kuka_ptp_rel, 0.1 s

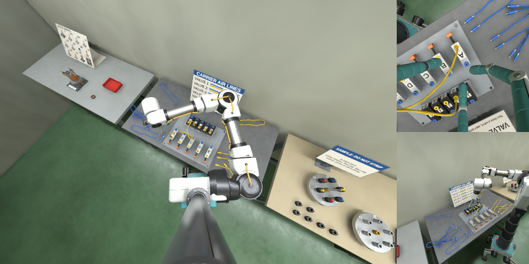R joints 96 -2 -89 106 90 -91 108, 417 213 288, 10 0 -99, 99 0 10, 45, tips 0 -47 200, 17 10 200, -17 10 200. Torso joints 503. Base. Head -2 69. Camera 33 -4 1142, 36 -1 -93, -4 -100 0

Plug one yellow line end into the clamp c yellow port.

PTP_REL {A1 -0.22, A2 1.03, A3 0.08, A4 0.51, A5 0.34, A6 -0.10, A7 0.99}
GRIP(44.4)
